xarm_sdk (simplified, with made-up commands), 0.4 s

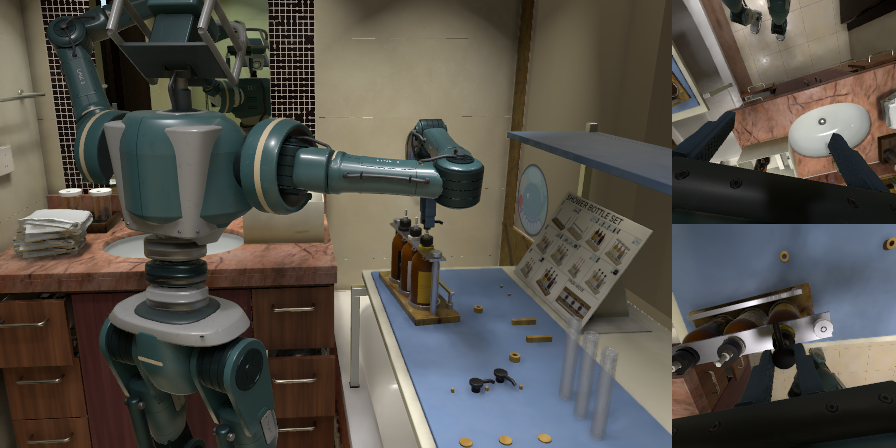R 398 -400 1097, 2 -1 -100, -80 -60 -1, 24. L 346 231 1414, 0 0 -100, 0 100 0, 110. Base. Camera -854 -758 1462, 87 41 -28, 43 -90 0
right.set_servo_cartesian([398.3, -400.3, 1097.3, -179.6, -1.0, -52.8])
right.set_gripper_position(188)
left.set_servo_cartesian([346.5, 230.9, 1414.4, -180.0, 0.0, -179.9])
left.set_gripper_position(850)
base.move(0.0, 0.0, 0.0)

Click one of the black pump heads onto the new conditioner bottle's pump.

right.set_servo_cartesian([398.3, -400.3, 1095.3, -179.5, -1.0, -52.8])
right.set_gripper_position(121)
left.set_servo_cartesian([346.4, 230.8, 1414.2, -180.0, 0.0, -179.9])
base.move(-0.2, -0.2, 0.0)
